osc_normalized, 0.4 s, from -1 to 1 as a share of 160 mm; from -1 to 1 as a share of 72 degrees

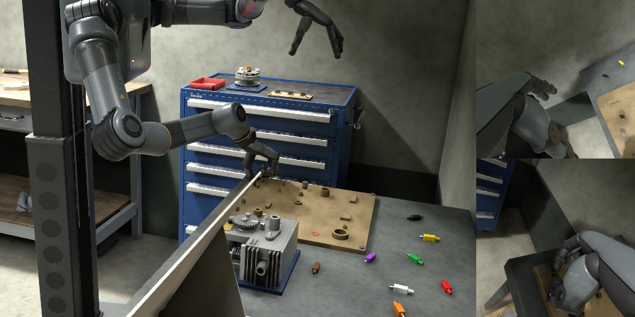R 483 -40 -2, 0 1 -100, 90 43 0, 0, tips 17 33 107, 25 56 108, 6 44 74, -13 41 66. L 606 -12 363, 0 0 -100, -100 0 0, 96, tips 17 13 122, 29 -106 123, 6 -107 125, -18 -107 121. Base. Camera 523 -1417 522, -7 95 -32, 99 9 4

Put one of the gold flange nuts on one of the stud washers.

[-0.001, -0.001, 0.045, 0.000, 0.000, 0.000, 1.00, 0.005, 0.015, -0.001, 0.000, -0.021, -0.007, 0.000, 0.000, -0.015, 0.000, 0.000, -0.023, 0.000, 0.000, 0.000, 0.000, 0.000, 0.000, -1.00, 0.000, 0.000, 0.000, 0.000, 0.000, 0.000, 0.000, 0.000, 0.000, 0.000, 0.000, 0.000, 0.000, 0.000, 0.000]
